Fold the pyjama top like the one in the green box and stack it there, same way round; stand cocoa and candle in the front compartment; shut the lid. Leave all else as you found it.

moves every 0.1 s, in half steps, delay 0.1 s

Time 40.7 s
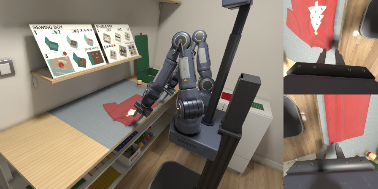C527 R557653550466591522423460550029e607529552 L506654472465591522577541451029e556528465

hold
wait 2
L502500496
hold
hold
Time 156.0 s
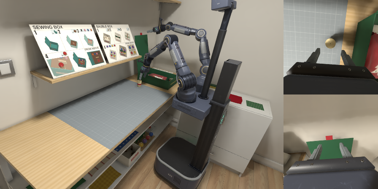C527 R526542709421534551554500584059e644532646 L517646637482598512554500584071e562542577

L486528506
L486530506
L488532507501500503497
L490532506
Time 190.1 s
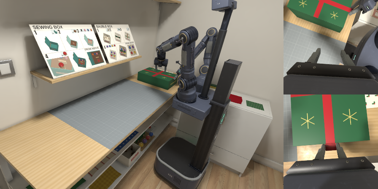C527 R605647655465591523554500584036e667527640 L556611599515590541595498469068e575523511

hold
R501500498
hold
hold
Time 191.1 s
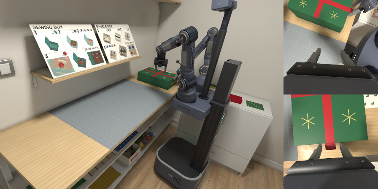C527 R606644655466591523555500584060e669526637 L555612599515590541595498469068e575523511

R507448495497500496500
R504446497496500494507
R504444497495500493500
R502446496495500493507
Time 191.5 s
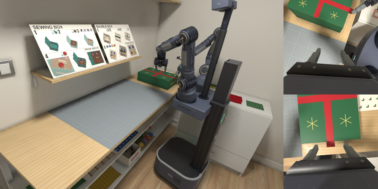C527 R607634654468592522555499584087e679524629 L556611599515590541595498469068e575523511

R501444498494500495500
R501444498496500494506
R498446499496498494500
R497448501496498494507
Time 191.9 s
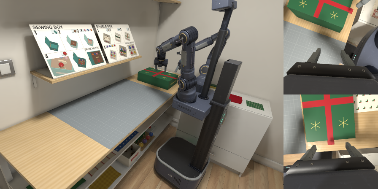C527 R607622654473594518555500584100e685524622 L556612599515590541595498469068e575523511

R497448501496500494500
R497450501496500496503
R496458503496500496500
R496468503
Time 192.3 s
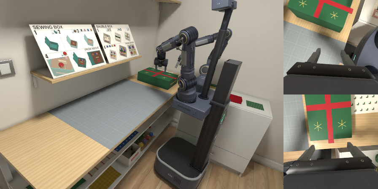C527 R606611654477596516554500584110e688524620 L556611599515590541595498469068e575523511

R497482501499500497500
hold
hold
hold
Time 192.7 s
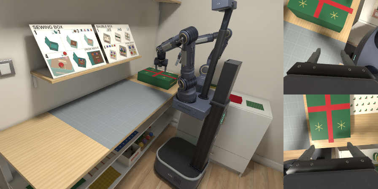C527 R606607655478597514554500584110e687524621 L556611599515590541595498469068e575523511

hold
hold
hold
hold
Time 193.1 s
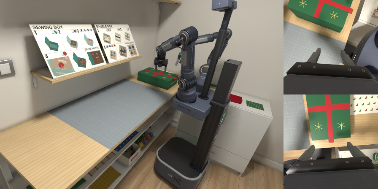C527 R606607655478597514554500584110e687524621 L556611599515590541595498469068e575523511

hold
hold
hold
hold
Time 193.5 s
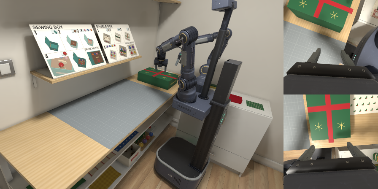C527 R606607655478597514554500584110e687524621 L556611599515590541595498469068e575523511

done
